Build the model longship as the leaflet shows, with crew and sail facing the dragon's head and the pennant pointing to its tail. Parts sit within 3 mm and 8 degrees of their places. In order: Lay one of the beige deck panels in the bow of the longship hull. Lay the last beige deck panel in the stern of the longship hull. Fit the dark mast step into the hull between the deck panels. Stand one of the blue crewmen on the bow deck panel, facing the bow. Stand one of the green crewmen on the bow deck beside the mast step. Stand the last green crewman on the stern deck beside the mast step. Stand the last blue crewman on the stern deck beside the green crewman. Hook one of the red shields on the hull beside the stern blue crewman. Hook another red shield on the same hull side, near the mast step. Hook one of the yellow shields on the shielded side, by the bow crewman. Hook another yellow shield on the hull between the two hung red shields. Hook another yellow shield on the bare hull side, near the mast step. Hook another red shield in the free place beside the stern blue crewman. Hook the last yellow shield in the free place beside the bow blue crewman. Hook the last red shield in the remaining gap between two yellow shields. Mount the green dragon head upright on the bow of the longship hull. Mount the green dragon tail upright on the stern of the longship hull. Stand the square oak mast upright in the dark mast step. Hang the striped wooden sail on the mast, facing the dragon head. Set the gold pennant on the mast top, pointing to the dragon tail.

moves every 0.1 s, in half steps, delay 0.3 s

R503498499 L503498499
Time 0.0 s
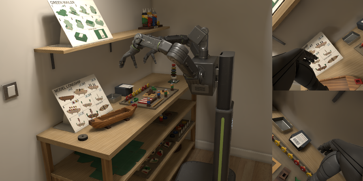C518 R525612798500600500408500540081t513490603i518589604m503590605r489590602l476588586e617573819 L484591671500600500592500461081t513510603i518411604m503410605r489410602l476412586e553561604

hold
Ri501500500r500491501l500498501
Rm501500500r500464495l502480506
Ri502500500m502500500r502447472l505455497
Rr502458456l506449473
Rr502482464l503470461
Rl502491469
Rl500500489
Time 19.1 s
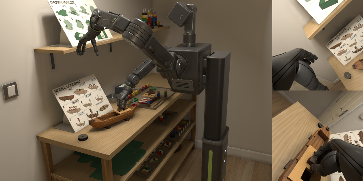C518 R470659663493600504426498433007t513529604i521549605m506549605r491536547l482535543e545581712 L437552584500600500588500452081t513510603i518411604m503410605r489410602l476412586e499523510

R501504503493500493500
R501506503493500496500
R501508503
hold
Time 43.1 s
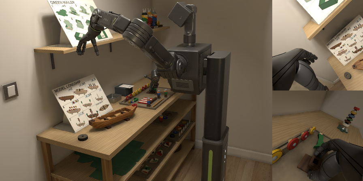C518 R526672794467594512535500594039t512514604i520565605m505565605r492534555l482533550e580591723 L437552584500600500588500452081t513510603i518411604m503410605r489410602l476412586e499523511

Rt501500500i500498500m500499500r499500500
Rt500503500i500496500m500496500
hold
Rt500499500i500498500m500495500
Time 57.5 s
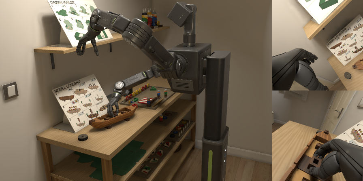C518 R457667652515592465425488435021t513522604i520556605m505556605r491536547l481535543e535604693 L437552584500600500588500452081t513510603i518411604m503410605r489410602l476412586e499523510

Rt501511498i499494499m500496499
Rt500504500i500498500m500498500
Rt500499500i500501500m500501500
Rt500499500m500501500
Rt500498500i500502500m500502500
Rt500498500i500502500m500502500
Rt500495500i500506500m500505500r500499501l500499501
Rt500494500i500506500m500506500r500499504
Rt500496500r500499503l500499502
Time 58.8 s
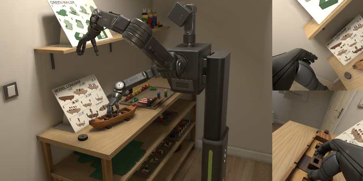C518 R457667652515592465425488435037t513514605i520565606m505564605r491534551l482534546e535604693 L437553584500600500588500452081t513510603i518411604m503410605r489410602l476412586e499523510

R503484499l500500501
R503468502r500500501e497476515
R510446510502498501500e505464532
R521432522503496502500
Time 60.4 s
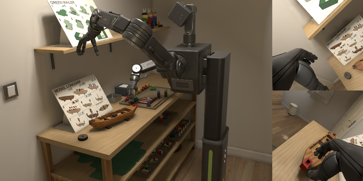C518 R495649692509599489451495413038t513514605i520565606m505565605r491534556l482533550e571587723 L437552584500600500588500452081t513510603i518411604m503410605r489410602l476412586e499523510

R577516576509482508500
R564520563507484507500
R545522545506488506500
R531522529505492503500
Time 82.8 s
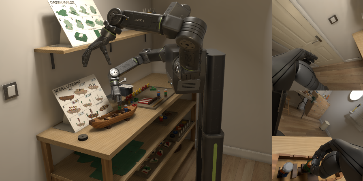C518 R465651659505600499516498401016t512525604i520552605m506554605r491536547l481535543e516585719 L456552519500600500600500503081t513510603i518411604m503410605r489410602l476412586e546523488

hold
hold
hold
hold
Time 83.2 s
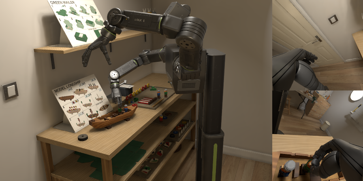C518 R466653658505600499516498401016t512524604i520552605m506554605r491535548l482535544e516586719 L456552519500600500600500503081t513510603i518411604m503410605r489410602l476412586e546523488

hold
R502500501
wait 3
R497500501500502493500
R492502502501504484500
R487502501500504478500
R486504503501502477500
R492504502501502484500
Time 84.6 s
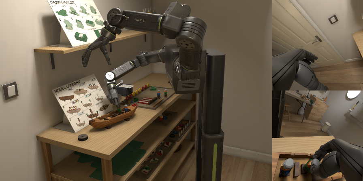C518 R463654659519598499514497401016t512524604i520552605m506554605r491535549l482535544e510588715 L455553519500600500600500503081t513510603i518411604m503410605r489410602l476412586e546523488

hold
R498500499499500504500
R504502501500500507500
R509502501500500510500
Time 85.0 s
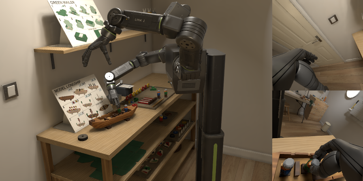C518 R463655659519598499513497401016t513524605i520552605m505554605r491535549l482535544e510588714 L456552519500600500600500503081t513510603i518411604m503410605r489410602l476412586e546523488

R512502501499500512500
R512502501500500514500
R513502499502500516500
R514504500500502517500
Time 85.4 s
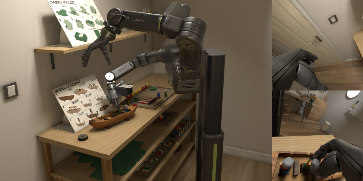C518 R463655659515599500513497401016t513524605i520552605m505554605r491535549l482535544e512588716 L456552519500600500600500503081t513510603i518411604m503410605r489410602l476412586e546523488

R516504498500502517500
hold
hold
hold
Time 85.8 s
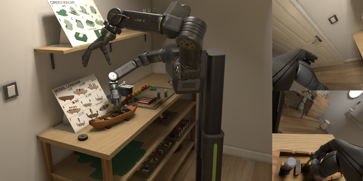C518 R465656659506600500513499401016t513524605i520552605m505554605r491535549l482535544e516587718 L456552519500600500600500503081t513510603i518411604m503410605r489410602l476412586e546523488

hold
R502504501t500503499i500498499m500499500
R503508499t499500500i500499500m500499500
Rt500499500i500501500m500501500
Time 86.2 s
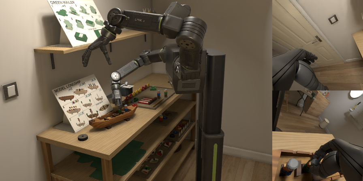C518 R466656659502600500513500401016t513524605i520552605m505554605r491535549l482535544e517586719 L456552519500600500600500503081t513510603i518411604m503410605r489410602l476412586e546523488

Rt500498500i500502500m500502500
Rt501498500i500503500m500503500
R502496501t501497500i500503500m500503500
R502484501t500493500i500509500m500508500r500500502l500499502
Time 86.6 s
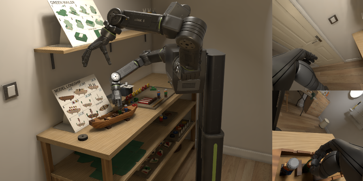C518 R466657659503600500513499401018t512523605i520553606m505555605r491535549l482535544e517587719 L456552519500600500600500503081t513510603i518411604m503410605r489410602l476412586e546523488

R503466502501502498500t500494500m500505500e501480506
R510448514506512492500
R519440530510526482500t500499500m500501500r500500502l500500501
R531450550516546470500l500500501
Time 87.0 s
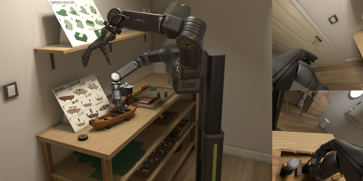C518 R466656659503600500513500401030t513518605i520560606m506561605r491535550l482534545e517586719 L456552519500600500600500503081t513510603i518411604m503410605r489410602l476412586e546523488

R540468566522560460500l500500501
R546484575527572453500r500500502l500500501
R549494577528576451500l500500501
R552500576530578452500l501500501
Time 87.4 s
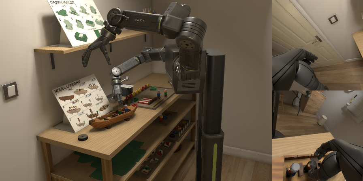C518 R469647665515599505495506400035t513516605i520563605m506563605r491535552l481534547e523580723 L456552519500600500600500503081t513510603i518411604m503410605r489410602l476412586e546523488

R553502575530580455500r500499501l501500501
R554504573531580458500
R556504571531582461500l500500501
R556506571531582461500r500499501
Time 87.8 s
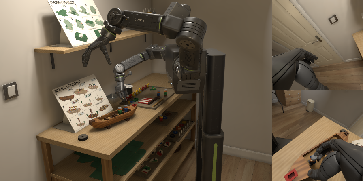C518 R479646678545589507457529415035t513516605i520563605m506563605r491535554l482534548e532577727 L456552519500600500600500503081t513510603i518411604m503410605r489410602l476412586e546523488

R556506571533582462500l500499501
R554506570534582465500
R555506569534584468500
R555508569535584470500
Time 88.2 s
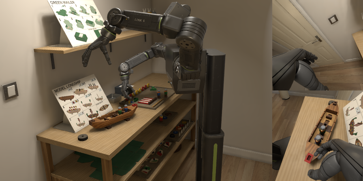C518 R489646691566575494433555451035t513516605i520563605m506563605r491534555l482534549e542574729 L456552519500600500600500503081t513510603i518411604m503410605r489410602l476412586e546523488

R557508570535584470500
R558506571536584471500e551484503
R560506572537584474500e552488501
R560506572540584476500e550484498
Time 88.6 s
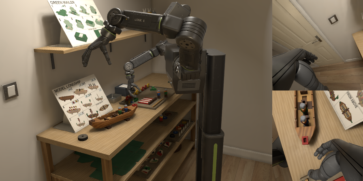C518 R498647702571564472433574499035t513516605i520563605m506563605r491533556l482533550e551571730 L456552519500600500600500503081t513510603i518411604m503410605r489410602l476412586e546523488

R562506573541584479500e544472496
R563506574542584480500e531454494
R565504575544582481500e526448494
R567502576544582484500e523448491
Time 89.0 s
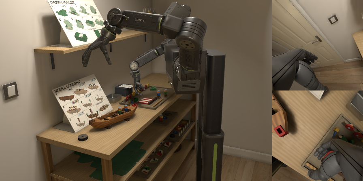C518 R508649714561562452457578546035t513516605i520563605m506563605r491533556l482533550e560567730 L456552519500600500600500503081t513510603i518411604m503410605r489410602l476412586e546523488

R568500578548582486500
R573500578548582489500
R575498578550582490500
R578498577552580491500
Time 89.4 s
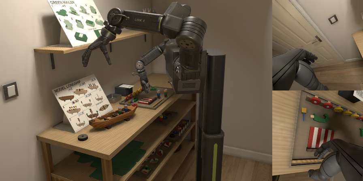C518 R519650727541571442497564577035t513516605i520563605m506563605r491533556l482533550e564559728 L456552519500600500600500503081t513510603i518411604m503410605r489410602l476412586e546523488

R581496577553580493500
R584494576555578494500
R585494574555576497500
R584496569554570498500
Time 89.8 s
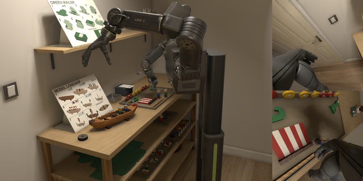C518 R531650741519585451541539583035t513516605i520563605m506563605r491533556l482533550e569553726 L456552519500600500600500503081t513510603i518411604m503410605r489410602l476412586e546523488

R578500563552564499500e512496496
R569506552546556500500
R556514543538546501500
R541524528528532502500
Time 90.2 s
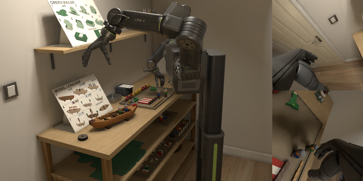C518 R545650755504597476575513565035t513516605i520563605m506563605r491533556l482533550e571550725 L456552519500600500600500503081t513510603i518411604m503410605r489410602l476412586e546523488

R527530518517520500500
R514524507
hold
R503502499503500499500
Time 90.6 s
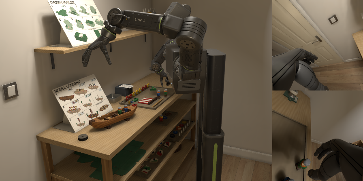C518 R554653763499600497590502544035t513516605i520563605m506563605r491533556l482533550e571552726 L456552519500600500600500503081t513510603i518411604m503410605r489410602l476412586e546523488

hold
hold
hold
hold
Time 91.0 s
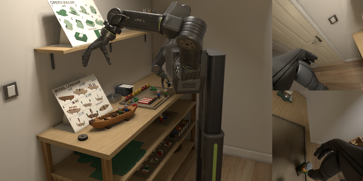C518 R555656764500600500591500542035t513516605i520563605m506563605r491533556l482533550e570553726 L456552519500600500600500503081t513510603i518411604m503410605r489410602l476412586e546523488

hold
R497514498t500501500i500499500m500499500
R493530496
R495538497
R497536498500498500500
R501522498
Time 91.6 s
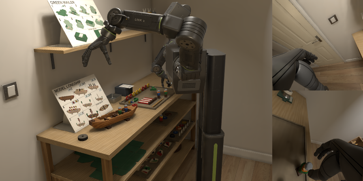C518 R554657764500600500591500542034t513516605i520563605m506563605r491533556l482533550e569554727 L456552519500600500600500503081t513510603i518411604m503410605r489410602l476412586e546523488

R501510498
hold
hold
hold
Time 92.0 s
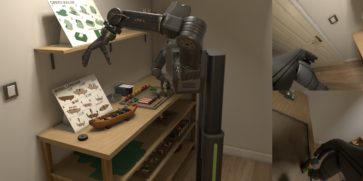C518 R554663764500600500590500543033t513516605i520562605m506562605r491533556l482533550e566557728 L456552520500600500600500503081t513510603i518411604m503410605r489410602l476412586e546523488

Rt500504500i500497500m500497500
Rt500506500i500494500m500495500
Rm500495500
Rt500505500i500494500m500495500
Rt500505500i500495500m500495500
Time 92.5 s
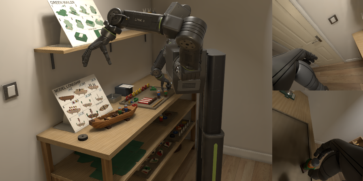C518 R554663764500600500590500543029t513518605i520560606m506560605r491533556l482533550e566557728 L456552519500600500600500503081t513510603i518411604m503410605r489410602l476412586e546523488

Rt500504499i500497499m500498499r500500499
Rt500509497i499496498m500496498r500500498l501500498
Rr500500497
R501496498i499496499
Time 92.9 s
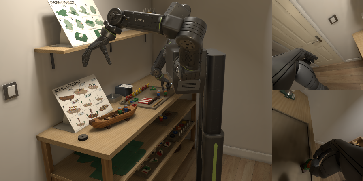C518 R554663764500600500590500543018t513524605i520554606m506555606r491533556l482533550e566557728 L456552519500600500600500503081t513510603i518411604m503410605r489410602l476412586e546523488

R501482498t501508498m499496499r500500498l501500498
R501462498r500500498
R498432499499498502500r500500498l500500498
R487408498499494504500
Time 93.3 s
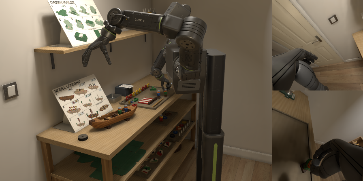C518 R554662764500600500590500543016t513525604i520554605m506554605r492533553l482533548e566557728 L456552519500600500600500503081t513510603i518411604m503410605r489410602l476412586e546523488

R460390499499480512500r500500498l500500498
R427386497499464516500e550448469
R393400490499448523500r500501498l500501498e541464475
R369422484498438528500e527484485
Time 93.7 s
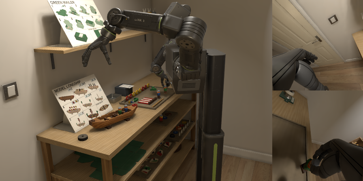C518 R552651764499600500589501545016t513525604i520554605m505554605r492533551l482533546e573548724 L456552520500600500600500503081t513510603i518411604m503410605r489410602l476412586e546523488

R354446473498432532500
R346460463498430532500r500501499l500501499
R346468453498432532500
R348472443498432532500
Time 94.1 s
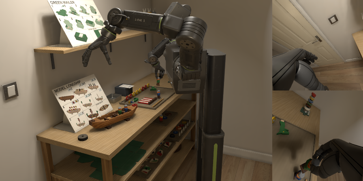C518 R533634762486599497571512569016t513525604i520554605m505554605r492534549l482534544e578544721 L456552519500600500600500503081t513510603i518411604m503410605r489410602l476412586e546523488

R352474434499432533500
R353474425499432533500t500507498r500501499
R359472416498432532500
R364468408498432532500
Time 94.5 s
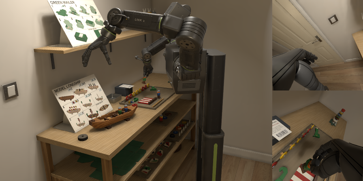C518 R506629754472595486535523591016t513525604i520554605m505554605r492535548l482535543e575547723 L456552519500600500600500503081t513510603i518411604m503410605r489410602l476412586e546523488

R371466401499430531500
R377464393500430532500
R384462385501428530500
R392460378501428530500
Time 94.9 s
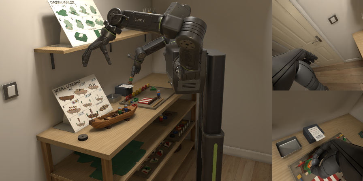C518 R482624739464589472492527596016t512525604i520554605m505554605r492536547l482535543e570552726 L456552519500600500600500503081t513510603i518411604m503410605r489410602l476412586e546523488

R400458372501426530500
R408458365504424529500
R418456357504420529500
R428456353507418529500
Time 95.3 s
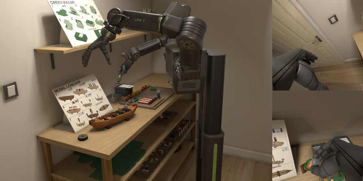C518 R462617719464583458449521584016t512525604i520554605m505554605r492536547l482535543e561559729 L456552519500600500600500503081t513510603i518411604m503410605r489410602l476412586e546523488

R442458347509414530500
R453462345513410531500
R469470346516408530500
R482476352519406530500
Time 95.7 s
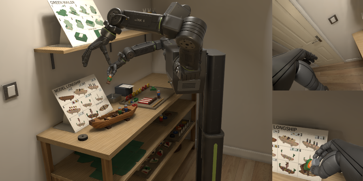C518 R448610695475580446414507551016t512525604i520554605m505554605r492536547l482535543e549567730 L456552519500600500600500503081t513510603i518411604m503410605r489410602l476412586e546523488

R497488362521406529500e415544479
R506498374527408528500e414538473
R516514388530408527500
R521528401534410525500
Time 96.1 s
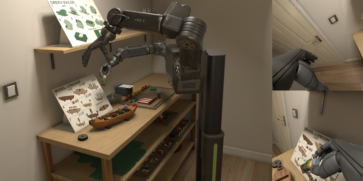C518 R443606669492583445401489499016t512525604i520554605m505554605r492536547l482535543e535576728 L456552519500600500600500503081t513510603i518411604m503410605r489410602l476412586e546523488

R525546420538412523500
R527564436542414524500
R523594455546418524500
R519618469548424523500
